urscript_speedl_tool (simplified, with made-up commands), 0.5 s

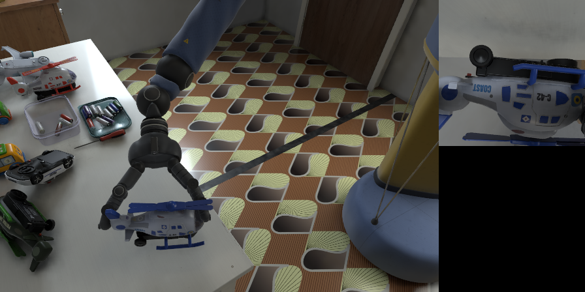R -113 535 331, 12 39 -91, 98 7 16, 152, tips 0 -99 173, 15 97 174, -15 93 177. Camera 1378, 1 71 71, 100 -2 0

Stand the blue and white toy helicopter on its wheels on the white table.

speedl(in_tool([0.069, 0.006, 0.028, -0.03, -0.03, 0.05]), a=5)
rq_move(0)
set_thumb([0.000, 0.000, 0.000])
set_index([0.000, 0.000, 0.000])
set_middle([0.000, 0.000, 0.000])
